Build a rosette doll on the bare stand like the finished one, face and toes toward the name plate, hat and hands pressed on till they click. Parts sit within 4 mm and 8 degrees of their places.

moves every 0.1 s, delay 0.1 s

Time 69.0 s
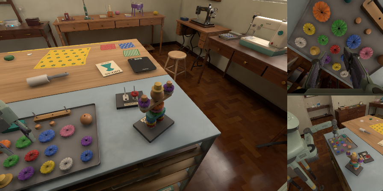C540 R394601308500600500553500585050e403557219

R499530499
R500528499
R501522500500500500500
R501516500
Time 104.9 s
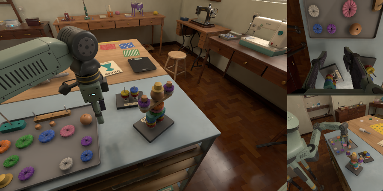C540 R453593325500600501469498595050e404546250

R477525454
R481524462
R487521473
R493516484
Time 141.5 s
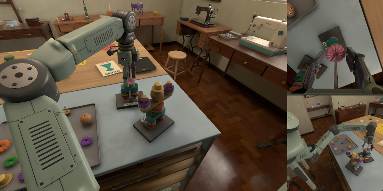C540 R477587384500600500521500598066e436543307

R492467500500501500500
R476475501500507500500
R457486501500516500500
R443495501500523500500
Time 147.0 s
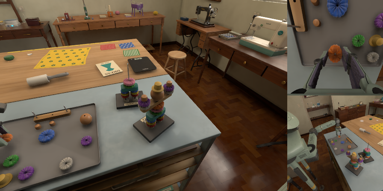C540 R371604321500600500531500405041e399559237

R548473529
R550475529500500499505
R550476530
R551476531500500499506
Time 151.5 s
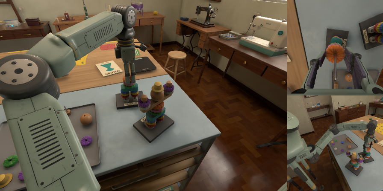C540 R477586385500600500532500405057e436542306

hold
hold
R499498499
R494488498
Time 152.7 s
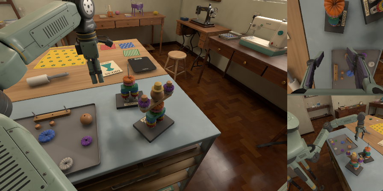C540 R439578371500600500532500405066e418540286

R443519480
R445522481
R445526480
R448529481
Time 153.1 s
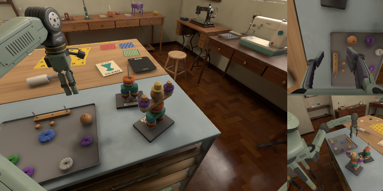C540 R415587362500600500532500405066e409547274

R449531482
R455529484500501501500
R461528486
R474523490
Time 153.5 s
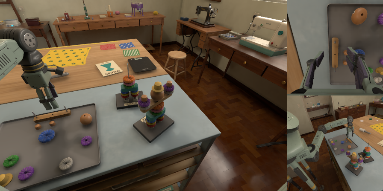C540 R395600355500600500531500405066e404554266

R486517495
R494509498
R498503499
hold
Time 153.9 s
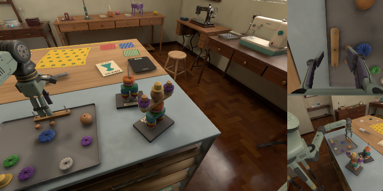C540 R391605354500600500531500405066e402557265

hold
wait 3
R499506501500500500471
R498513501
R499517501
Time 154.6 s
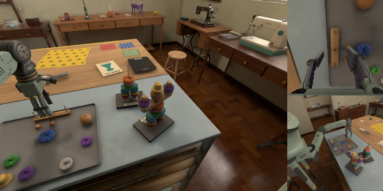C540 R391606354500600500531500405063e402558265

R499516500
R499515500
R500514500
R500508500
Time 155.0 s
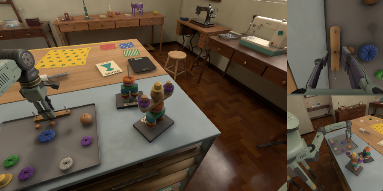C540 R390614354500600500531500405037e401561265

hold
R500500500
hold
R500500500500500499482
hold
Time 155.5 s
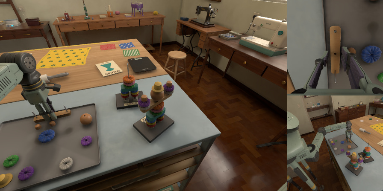C540 R390615354500600500531500405037e401561264

hold
hold
hold
hold
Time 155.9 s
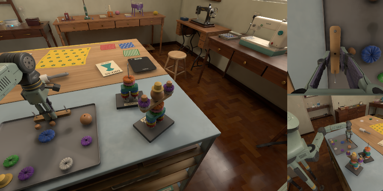C540 R390614354500600500531500405027e401561264

R501498500
R503485500
R508470500
R523460500
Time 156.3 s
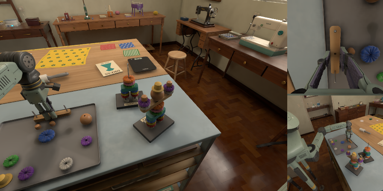C540 R391610354500600500531500405027e402558264

R540457500500501500500
R551460501499502500500e510473502
R556466501499503500500
R558470504
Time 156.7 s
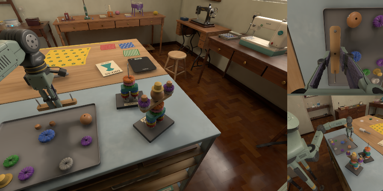C540 R412592354500600500528500404027e406548266

R560471508500502499500
R557472513500503499500
R556472517500503500500
R555471520500502500500
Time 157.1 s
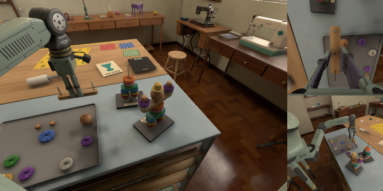C540 R434581358500600500525500403027e413540275

R556471523500502499500
R554472525500502499500e529495542
R552473527500502500500e532498542
R547476526501502500500
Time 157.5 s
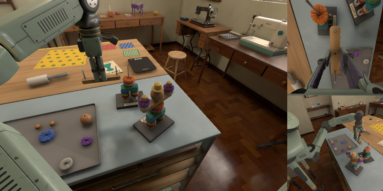C540 R458568368500600499522499402027e426536292

R542477524501502500500
R532483518
R521489513
R509495506
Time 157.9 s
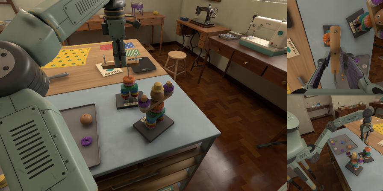C540 R474560377500600500520500402027e439533303

hold
hold
hold
R500500501
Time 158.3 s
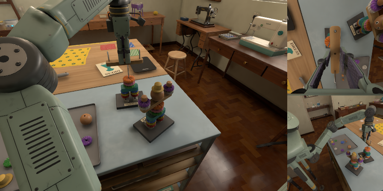C540 R475559378500600500520500402027e439533303

hold
hold
hold
R503501509
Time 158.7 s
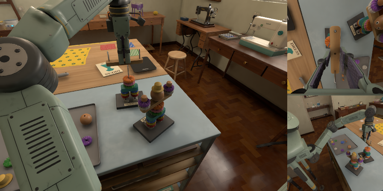C540 R475559378500600500520500402027e439533303

R505502518
R505504517
R503506510
R501506504
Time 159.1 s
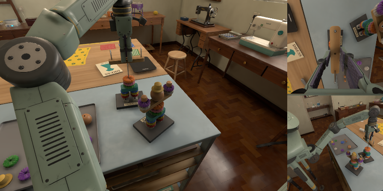C540 R477561384500600500520500402027e445534308

R500507501
R500512500
R500517500
R500522500
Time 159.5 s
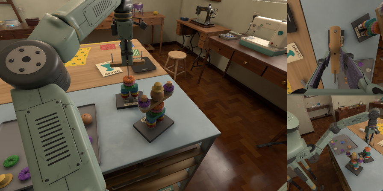C540 R477566385500600500520500402027e442536308

R500525500
R500526500
R500524500
R500519500
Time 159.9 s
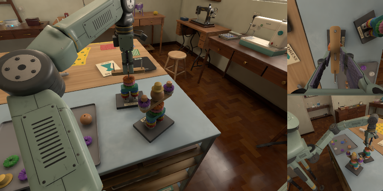C540 R477577385500600500520500402027e438541307

R500513500
R500507500
hold
hold
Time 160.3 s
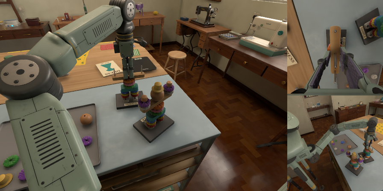C540 R477580385500600500520500402027e436543307

R500500500500500500510
R500500500500500500509
hold
hold
R500497500
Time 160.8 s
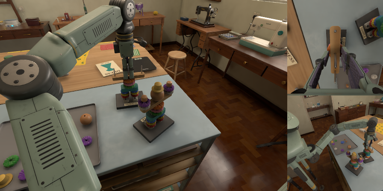C540 R477580385500600500520500402037e436543307

R498484499
R493470497500499500500
R478463492500496500500
R462462487500493500500
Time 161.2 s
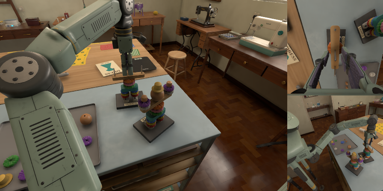C540 R473569383500600500523500403037e437538305

R450473481500491500500
R446487477500490500500
R448507471500488501500
R455525466499488501500
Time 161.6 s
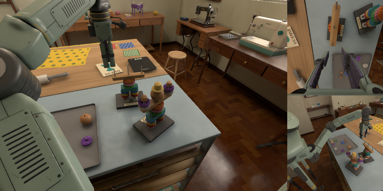C540 R451564373500600501538501407037e426535292

R466539464499489500500
R473548463499488500500
R480551464500489500500e471516458
R483553465500489500500e475517459
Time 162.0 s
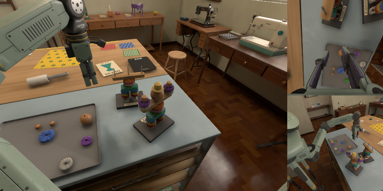C540 R438583357499600501553501415037e411542273

R486549470499491499500e480518467
R487545475499493499500
R491533483
R495524489500498500500
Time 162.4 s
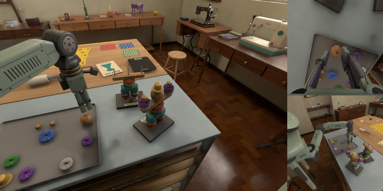C540 R433601347500600500561500421037e404549261

R499512496
hold
R500500500
hold
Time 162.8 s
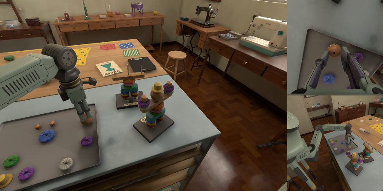C540 R432605345500600500562500422037e403551260

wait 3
R498507500499500500521
R497515501
R498519501
R500519500
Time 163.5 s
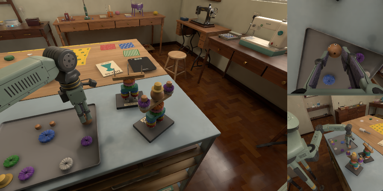C540 R432609346500600499562500422044e403553261

R500517500
R499514501
R500509500
hold
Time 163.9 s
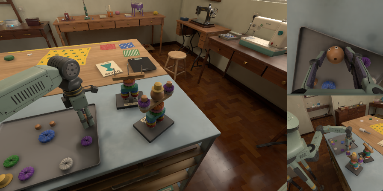C540 R432616346500600499562500422058e402556261

hold
hold
R500500500501500500487
hold
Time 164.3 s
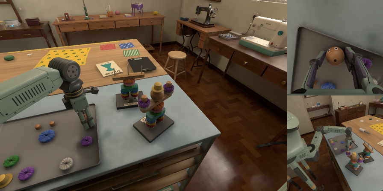C540 R432616346500600500562500422057e402556260

R500500500500500500500
hold
hold
R500500500500500500497
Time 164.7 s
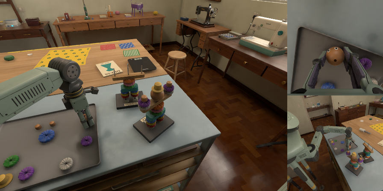C540 R432616346500600500562500422046e402556260

R500492501500501500500
R501478501500502500500
R504464504500510500500
R508456509500522500500
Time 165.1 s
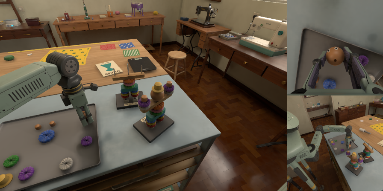C540 R432608347500600500557500418046e403552261

R512455512500531500500
R513459514500535500500
R514462515500536500500
R514464515500536500500
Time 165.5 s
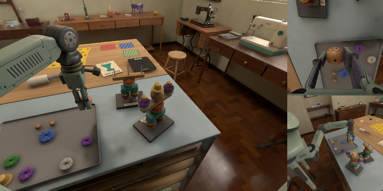C540 R438589352500600500510500401046e407548270

R514467514500535500500
R514468514500535501500
R515469516500535501500
R516471517500535500500
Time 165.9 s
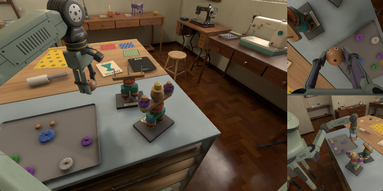C540 R444575359500600500459500409046e412545280

R517474519500535500500
R519475521500536500500
R521479523500535501500
R523482525500535501500
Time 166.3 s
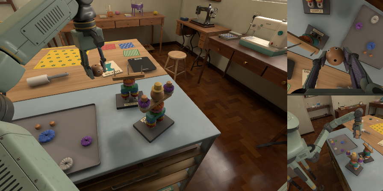C540 R452564368500600500419500442046e422543292

R526486528500535500500e531490528
R528490530501535500500e533489526
R530494532501534500500e536493527
R530499532501531500500e536498527
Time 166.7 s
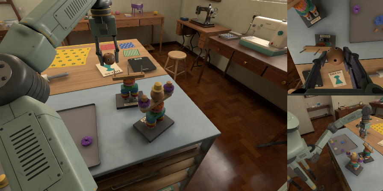C540 R464559380500600499401500489046e436539305

R526502528501523500500e532500523
R519504521501512500500
R511503512
R505502506
